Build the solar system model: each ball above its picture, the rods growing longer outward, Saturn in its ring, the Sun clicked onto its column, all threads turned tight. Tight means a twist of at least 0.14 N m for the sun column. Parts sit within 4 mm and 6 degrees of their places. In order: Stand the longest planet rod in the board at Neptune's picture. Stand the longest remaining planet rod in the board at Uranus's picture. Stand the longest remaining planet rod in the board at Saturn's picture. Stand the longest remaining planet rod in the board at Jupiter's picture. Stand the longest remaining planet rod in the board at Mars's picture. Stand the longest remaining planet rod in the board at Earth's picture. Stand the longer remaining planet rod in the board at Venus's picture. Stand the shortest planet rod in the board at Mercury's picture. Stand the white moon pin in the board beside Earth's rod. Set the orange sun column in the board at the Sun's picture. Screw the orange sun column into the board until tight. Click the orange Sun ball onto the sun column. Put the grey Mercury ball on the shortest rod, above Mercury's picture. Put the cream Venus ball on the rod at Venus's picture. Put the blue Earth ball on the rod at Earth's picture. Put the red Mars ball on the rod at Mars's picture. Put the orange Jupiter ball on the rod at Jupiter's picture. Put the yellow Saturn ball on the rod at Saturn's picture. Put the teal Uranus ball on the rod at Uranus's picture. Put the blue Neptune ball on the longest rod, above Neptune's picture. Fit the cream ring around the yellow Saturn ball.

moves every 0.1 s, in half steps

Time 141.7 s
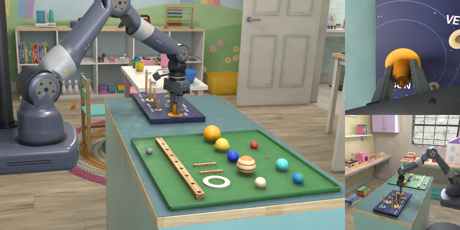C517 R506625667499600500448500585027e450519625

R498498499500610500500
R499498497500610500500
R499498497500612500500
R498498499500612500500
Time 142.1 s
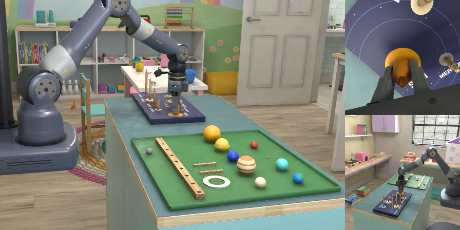C517 R506625667499600500527501596027e450519625

R498498499500610500500
R498498499500610500500
R498498499500610500500
R498498499500612500500
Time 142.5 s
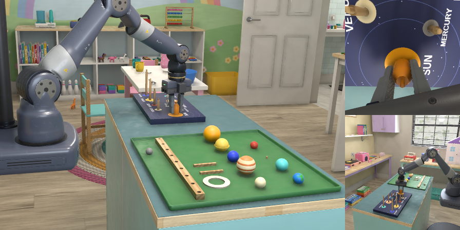C517 R506625667499600500589501545027e450519625

R498498499500612500500
R498498499500610500500
R498498499500612500500
R498498499500602500500
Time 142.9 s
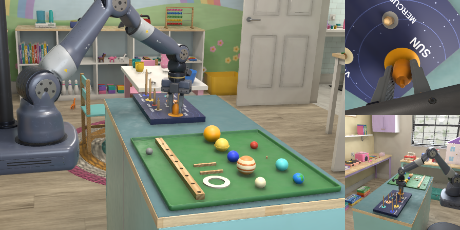C517 R506625667499600500593501464027e450519625

R498498499500564500500
R498498499500524500500
hold
hold
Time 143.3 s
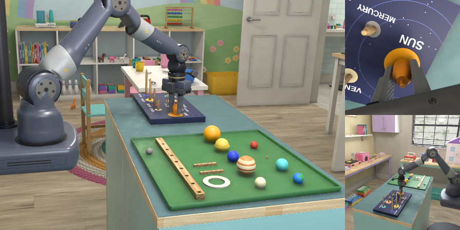C517 R506625667499600500579500439027e450519625

R498498499500500500510
R498498499500500500509
hold
hold
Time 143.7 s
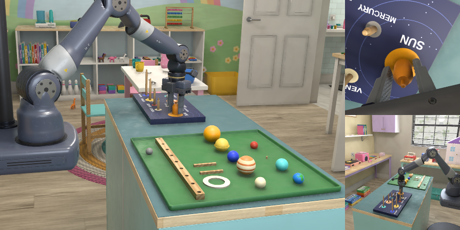C517 R506625667499600500579500439036e450519625

R499500497500492500500
R499498497500454500500
R499498497500414500500
R499498497500394500500
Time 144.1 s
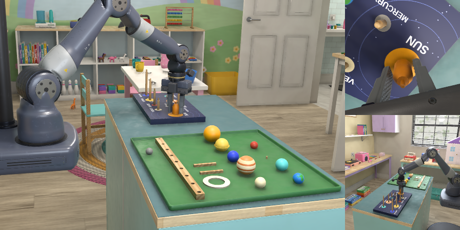C517 R506625667499600500595501468036e450519625

R499498497500390500500
R499498497500390500500
R498498499500392500500
R498498499502390501500
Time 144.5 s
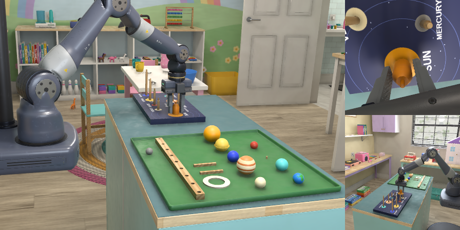C517 R506625667499600499588501548036e450519625

R499498497502390501500
R499498497500390500500
R498498499500390500500
R498498499500390500500
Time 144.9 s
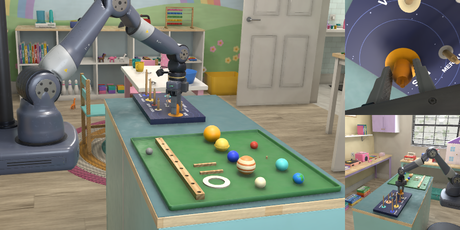C517 R506625667499600500524501597036e450519625

R499500497501392498500
R499500497501392498500
R499498497500390500500
R498498499500392500500
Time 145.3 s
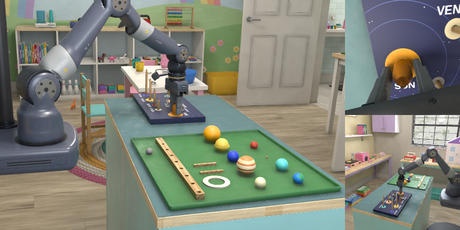C517 R506625667500600500455500589036e450519625

R498498499500390500500
R498498499500390500500
R499498497500390500500
R499498497500390500500
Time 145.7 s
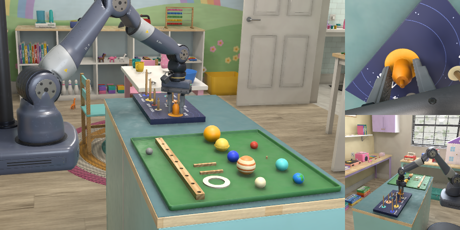C517 R506625667499600500402499517036e450519625

R499498497500392500500
R498498499501392498500
R498498499501392498500
R498498499500390500500
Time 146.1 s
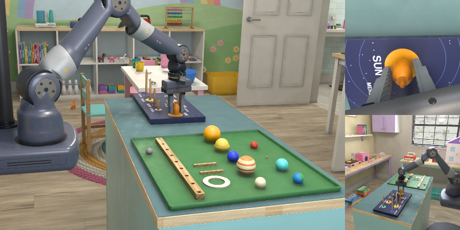C517 R506625667499600500420500440036e450519625

R499498497500390500500
R499498497500390500500
R499498497501392498500
R498498499501390498500
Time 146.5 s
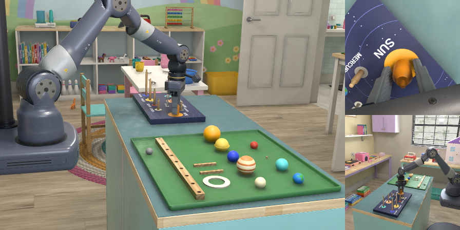C517 R506625667499600500479500402036e450519625

R498498499500398500500
R499498497500436500500
R499498497500476500500
hold
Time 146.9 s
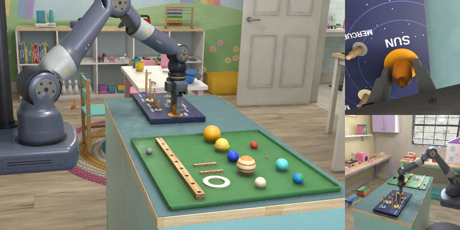C517 R506625667499600500538500407036e450519625

R498498499500500500487
hold
hold
hold
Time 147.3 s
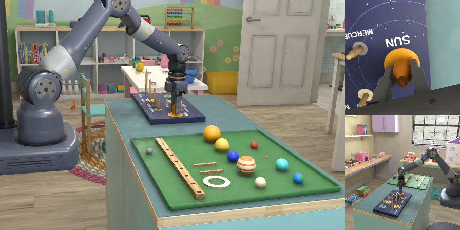C517 R506625667499600500538500408027e450519625

R499498497501508498500
R499500497501546498495
R498500499500588500500
R498500499500606500500
